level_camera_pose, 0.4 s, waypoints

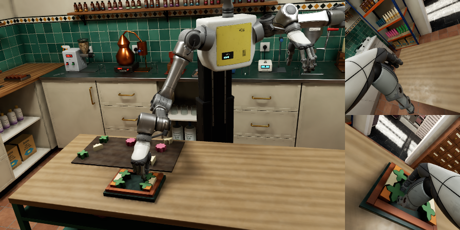R -169 749 1076, 0 100 0, -32 0 -95, 2, tips 16 37 134, 18 64 135, 7 48 68, -11 46 61. L 513 369 1278, 0 100 0, -34 0 94, 104, tips 9 10 133, 25 -112 135, 6 -113 135, -11 -113 131. Base. Camera 1631, -3 40 92, 100 7 0
R458687519500600500468500405002t500500500i500500500m500500500r500500500 L628592569500600500466500594104t500500500i500500500m500500500r500500500 B500500500

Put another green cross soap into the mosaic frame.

R459688519500600500468500405000t505517494i502484494r500501500 L628592570500600500466500594104
